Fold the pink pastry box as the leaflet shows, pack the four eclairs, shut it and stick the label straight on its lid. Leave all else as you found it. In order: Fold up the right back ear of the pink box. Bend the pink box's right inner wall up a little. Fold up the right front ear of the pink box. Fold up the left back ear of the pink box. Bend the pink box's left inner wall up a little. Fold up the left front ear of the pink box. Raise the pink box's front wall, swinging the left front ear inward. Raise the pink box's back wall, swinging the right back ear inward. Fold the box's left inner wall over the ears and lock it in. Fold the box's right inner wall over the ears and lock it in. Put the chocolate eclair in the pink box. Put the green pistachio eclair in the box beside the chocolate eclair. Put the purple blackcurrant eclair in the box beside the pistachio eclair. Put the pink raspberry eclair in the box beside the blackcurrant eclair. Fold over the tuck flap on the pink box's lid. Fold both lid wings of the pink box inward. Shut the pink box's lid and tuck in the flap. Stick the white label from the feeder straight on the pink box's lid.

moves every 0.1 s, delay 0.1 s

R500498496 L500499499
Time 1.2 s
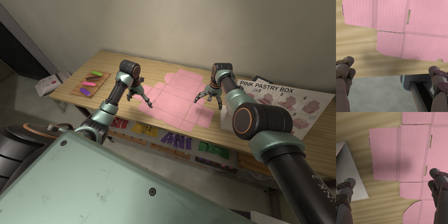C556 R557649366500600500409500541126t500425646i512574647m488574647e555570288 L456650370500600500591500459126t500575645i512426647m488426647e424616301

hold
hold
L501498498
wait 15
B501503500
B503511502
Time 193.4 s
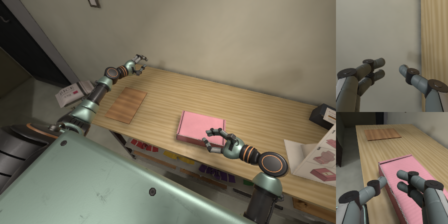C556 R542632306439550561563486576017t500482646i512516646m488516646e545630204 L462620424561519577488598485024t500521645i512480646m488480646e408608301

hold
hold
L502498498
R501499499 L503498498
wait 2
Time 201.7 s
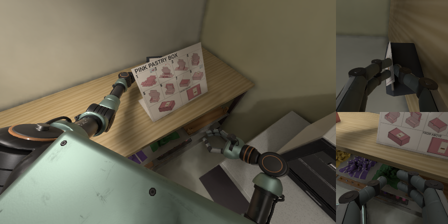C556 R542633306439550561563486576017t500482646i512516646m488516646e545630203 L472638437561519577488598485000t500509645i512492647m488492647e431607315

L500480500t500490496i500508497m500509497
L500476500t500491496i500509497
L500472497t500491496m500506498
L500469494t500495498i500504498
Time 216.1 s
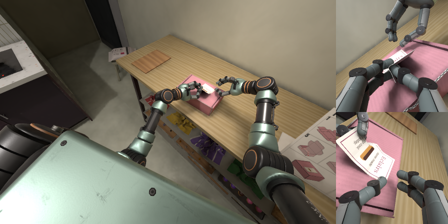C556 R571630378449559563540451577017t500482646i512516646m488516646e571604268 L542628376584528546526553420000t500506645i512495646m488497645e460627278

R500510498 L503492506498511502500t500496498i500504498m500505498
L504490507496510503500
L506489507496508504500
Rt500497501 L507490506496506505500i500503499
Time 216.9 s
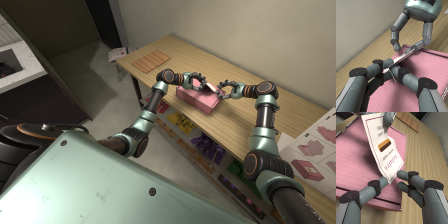C556 R571632378449558563540451577016t500484645i512516646m488516646e572605267 L547621381588540526505546411000t500506645i512495646m488497645e463620295

L503493502499500501500
Rt500495502 L502494501499500501500
L501495500
hold
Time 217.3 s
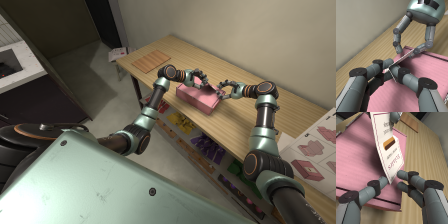C556 R571632378449558563540451577016t500483645i512516646m488516646e572605267 L548619382587542525505544410000t500506645i512495646m488497645e465618298

Rt500495502
Rt500494502
R499503499 L499499500
R495503501500499500500 L495499501 B500498499
R489503504t500494502 L490499504500499500500 B500494496
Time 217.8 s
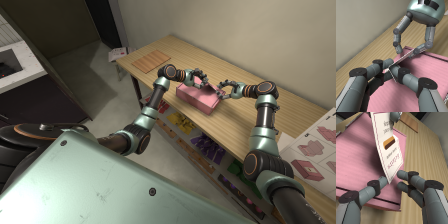C556 R571632378449558563540451577016t500483645i512516646m488516646e572605267 L547619382587542526505544410000t500506645i512495646m488497645e465618298

R484503506500499500500 L485500505 B500491494
R482503507499499500500t500493502 L484499506500499500500 B500489493
R484503506499499500500 L486499505500499500500 B500490494
R489503504 L489499503 B500493496
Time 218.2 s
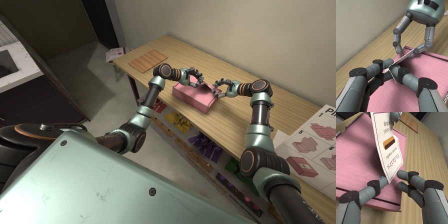C556 R564632381447558562539451578017t500483645i512516646m488516646e568603270 L541619385587542527506544410000t500506645i512495646m488497645e459619300

R495503500500499499500t500493502
hold
R499503498 Li500504498m500503498
hold
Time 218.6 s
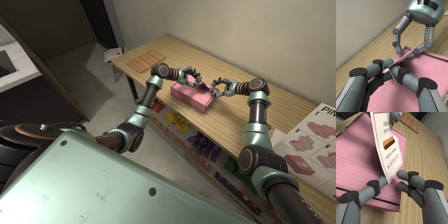C556 R563632382447558562538450578017t500482645i512516646m488516646e568603270 L540619385586542527506544410000t500506645i512495646m488497645e458619300

hold
R500499499500500500500 L498499496502493498500
L496499493505486496500
L495500490506483495500
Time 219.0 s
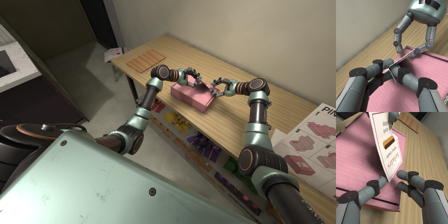C556 R563631382447558562538450578019t500481646i512516646m488516646e568603270 L539619384585539536516546413000t500506644i512495646m488497645e458622293

R499499498t500495502 L495499490506483494500
R500494499 L495500491506483494500
R501488500499499500500 L495502492505484495500
R499485504t500501500 L496507493504489497500
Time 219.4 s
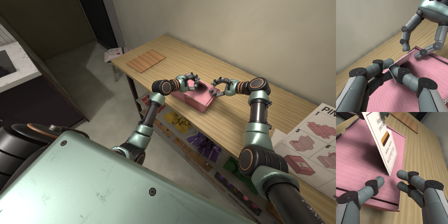C556 R563629382447558562538451579023t500476648i512516646m488516646e568602271 L536619381576529558539551423000t500506644i512495646m488497645e462627277

R497487508500499500500t500505498 L496512494
R493492513 L496513495
R492494515 L495511495
R494497510 L497506496500500499500
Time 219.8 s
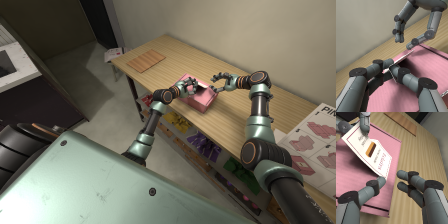C556 R561626387446558561537451579019t500481646i512516646m488516646e569596275 L535624379574527562543552426000t500506644i512495646m488497645e461628272

Rt500501500 L498502497
hold
R500498498
L500499499
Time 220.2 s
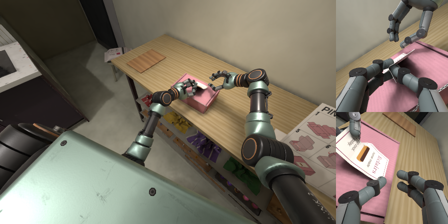C556 R561626388446558561537451579018t500482646i512516646m488516646e568595276 L534625379574527562543551426000t500506644i512495646m488497645e460628271

hold
R495502502 L500500499
R487507508
R482510511500499501500 L499501498
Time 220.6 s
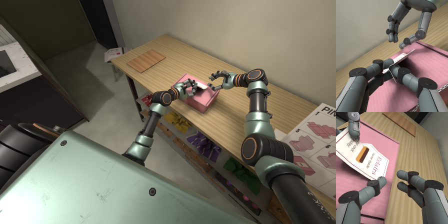C556 R558627390446558561537451579018t500482646i512516646m488516646e568593277 L534625379574527562543551426000t500506644i512495646m488497645e460628271

R483511510500498502500 L498503498
R488510506500498502500 L498504498501500500500
R493508501 L499504498501500499500
R497505498 L500502498501500499500
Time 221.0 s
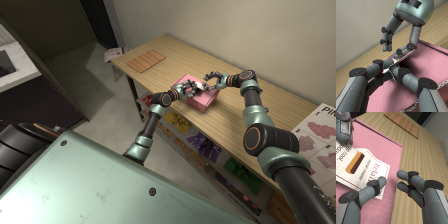C556 R554631393443557560536452580017t500482646i512516646m488516646e568586281 L534627378574526562543552426000t500506644i512495646m488497645e460629270

hold
hold
R500502498t500497501 L500499499t500494498i500505498m500504499
Rt500496501 Lt500494497
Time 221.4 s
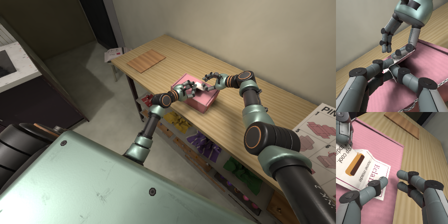C556 R553632393443557560536452580015t500484645i512516646m488516646e568585282 L534627378574525562544552427000t500506644i512495646m488496645e459629270

hold
Rt500495501 L499499500t500497499i500503499m500503499
Rt500495502 L498499501t500501500i500501500m500500499
L497498502t500502500i500499500m500499500
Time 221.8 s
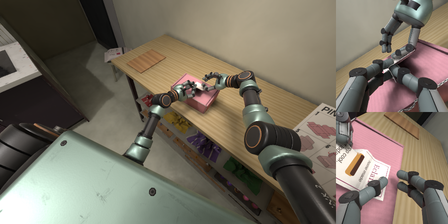C556 R553632394443557560536452580015t500484644i512516646m488516646e568585282 L534628379574525562544552427000t500507645i512495646m488496646e459629271

Rt500494502 L496498502t500503500i500497500m500497500
L495499500t500500499i500499500m500499500
Rt500494502 L494501498t500500499i500498500m500498500
L494502497t500506499i500492500m500491500
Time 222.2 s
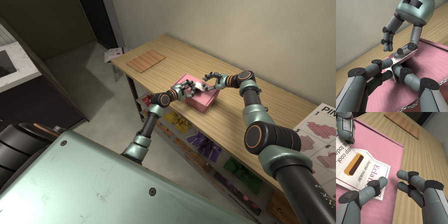C556 R553632394443556560537452580016t500483645i512516646m488516646e568584282 L532628379574526562544552427000t500511645i512493646m488494645e457629271

Rt500494502 L493502496t500511499i500488500m500487500
Rt500494502 L493502494t500512499m500488501
Rt500494502 L493501493t500509499
L494502493i500497501
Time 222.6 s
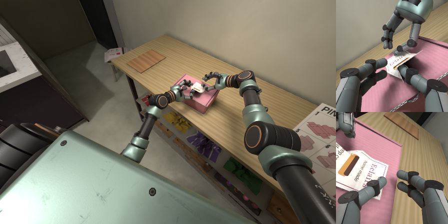C556 R553632394443556560537452580017t500482645i512516646m488516646e568585282 L530629378574525562544552427022t500522645i512483646m488483646e455629270

L496500495
L497500495t500498500i500501500m500502500
L496500495t500493499i500505498m500505499
L496500494t500488497i500508497m500507497
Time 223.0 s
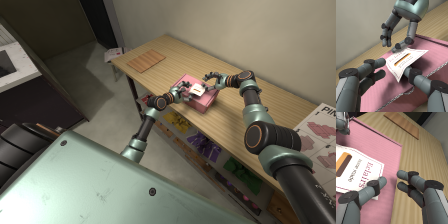C556 R553632394443556560537452580017t500482645i512516646m488516646e568584282 L528629375574525562544552427024t500524645i512483646m488483646e453630268

L496500494m500506498
L496500495t500501502i500495502m500495502
L496500495t500505503i500493502m500493502
L497500496t500506504
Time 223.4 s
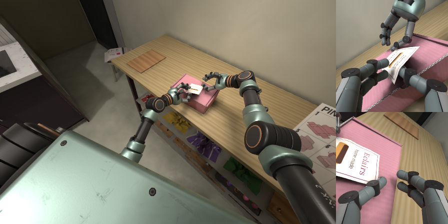C556 R553632394443556560537452580017t500482645i512516646m488516646e568584282 L526629374574525562544552427019t500519645i512483646m488483646e451630266

Lt500504502
hold
hold
Rt500494502
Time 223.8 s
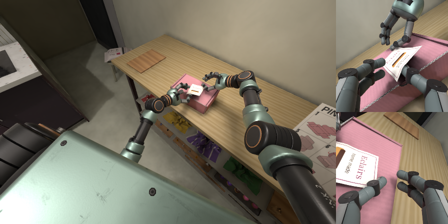C556 R553632394443556560537452580017t500482645i512516646m488516646e568584282 L526630373574525562544552427025t500523647i512481646m488480646e451630265

hold
L501499500t500500499
Lt500499499
hold
Lt500499499
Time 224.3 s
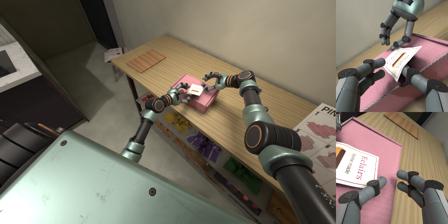C556 R553632394443556560537452580017t500482645i512516646m488516646e568584282 L526630373574525562544552427025t500522646i512481646m488480646e451630265

Lt500499499
hold
Lt500499500
Lt500501500i500502500m500502500
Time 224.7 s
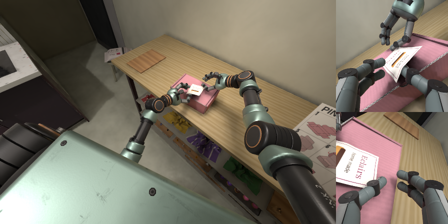C556 R553632394443556560537452580017t500482645i512516646m488516646e568584282 L526630373574525562544552427024t500521645i512481646m488480646e451630265

L501498499t500498500
L502498499500500501500t500494499i500505499m500504499
L502497499t500491497i500506498m500506498
L502497499499500501500t500495498i500504499m500504499
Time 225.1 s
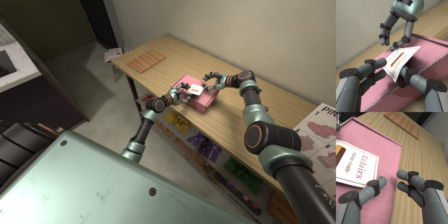C556 R553632394443556560537452580017t500482646i512516646m488516646e568584282 L527629373574526562543552427015t500516644i512485646m488484645e452630265

L502497499t500496498i500503499m500503499
L502497499t500501500i500500499m500500499
L502497499499500500500t500499499i500501499m500501499
L503497500t500501500i500499500m500499500
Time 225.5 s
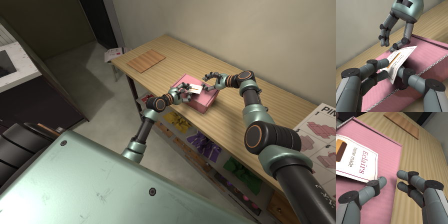C556 R553632394443556560537452580017t500482646i512516646m488516646e568584282 L528628373574527562543551426010t500514643i512487644m488486644e454630266

L503497500499500501500t500498500i500501500m500501500
L502497500t500498500
L503493502499500501500t500496500i500504500m500504500
L503490505498500502500t500496499
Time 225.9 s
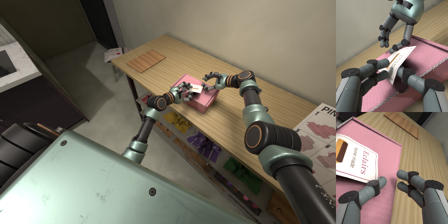C556 R553632394443556560537452580017t500482646i512516646m488516646e568584282 L529627373573529561543551425007t500512642i512488644m488488644e455630267

L504487506t500496499i500504499m500504499
R501501496 L503487506499500501500t500500501i500501500m500501500
R506494493500500499500 L503488505t500503502i500499501m500499501
R513486489500501498500 L503488505t500503502
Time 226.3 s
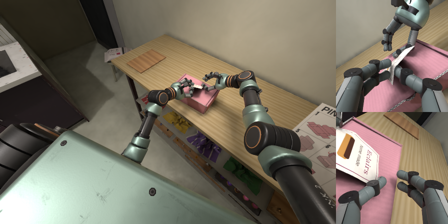C556 R554631393444557560536452580020t500479647i512516646m488516646e568587281 L530622376573532561542550424003t500510643i512491644m488490644e458629271

R519480485500502498500t500498500 L503488504t500501501m500500501
R523478481t500503499 L503486504500500500500
R521483482500501499500t500505498 L502487504i500501500
R512491490 Lt500499500m500501500
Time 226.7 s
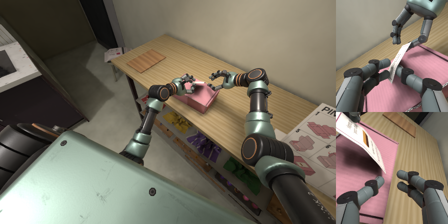C556 R563624387446558561537451579020t500479646i512516646m488516646e569596275 L531617378573532561542550424004t500511644i512490645m488489645e459628275

R503497497 L500498500
Rt500501500 Li500501500m500501500
Lt500499500m500501500
Li500501500
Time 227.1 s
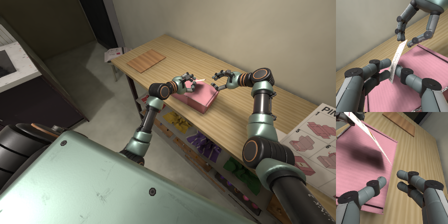C556 R563623386446558561537451579018t500482645i512516646m488516646e570596275 L531617378573532561542550424003t500510644i512491645m488490645e460628275

Lm500501500
R500498498 L500499498t500499500i500501500
Lm500501500
Li500501500
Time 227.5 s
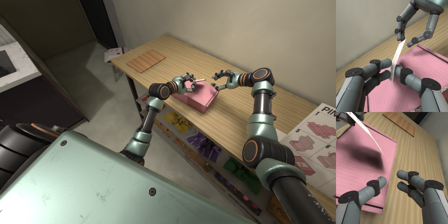C556 R564623386446558561537451579018t500482646i512516646m488516646e570596275 L531617378573532561542550424001t500509644i512492645m488491645e460628274

Lt500499500m500501500
Li500501500
L500499499500501501500m500501500
R500497498500499500500 L501499500503505504500t500499500i500501500m500502500
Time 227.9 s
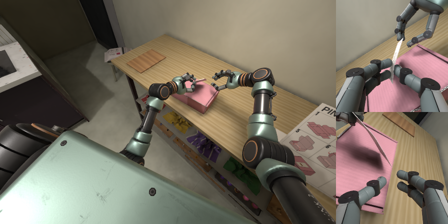C556 R564623386446558561537451579018t500482646i512516646m488516646e570596275 L531617378573532560541550424000t500509644i512493645m488491645e460628275

R500495498 L501500501506509508500
R500496498500499500500 L501502501508512509500t500498500i500501500
L501502501508513509500i500502500m500502499
L501502501508513510500t500498499
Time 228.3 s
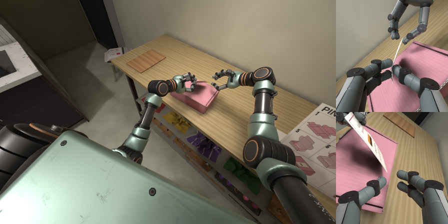C556 R564622385446558560536451580018t500482646i512516646m488516646e570596275 L532618379578535552523562424000t500508644i512493645m488493646e457627281

L502501501509513509500t500498499i500502500m500502499
L502501501509513508500m500502500
L502501502509513508500t500498499i500502499
L502502502509514508500t500497499i500503499m500503499
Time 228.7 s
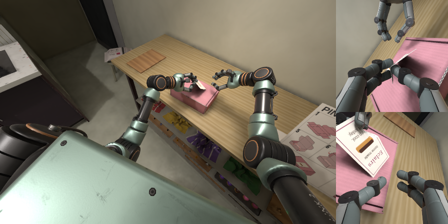C556 R564622385446558560536451580018t500482646i512516646m488516646e570596275 L533619379582539542501572431000t500507644i512494645m488494645e454625287

L502504501509514507500
L500508500506509505500t500496499i500503499m500503499
L499511498i500504499m500503499
L499508497m500504499
